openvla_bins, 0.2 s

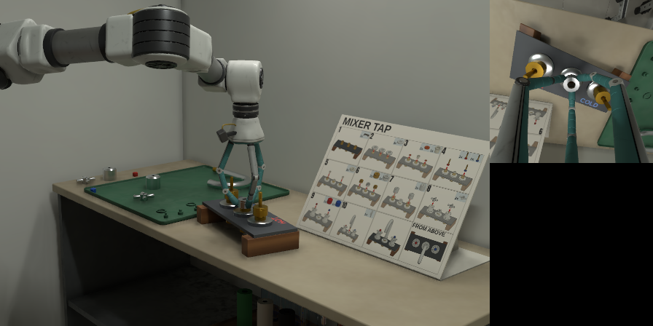R 1 91 1711, 0 97 23, -35 -22 91, 27, tips 0 -19 198, 17 9 199, -17 11 198. Base. Camera 571, 1 -97 -24

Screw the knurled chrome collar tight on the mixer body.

128 128 128 127 215 150 38 128 128 128 128 128 128 128 128 128 128 128 128
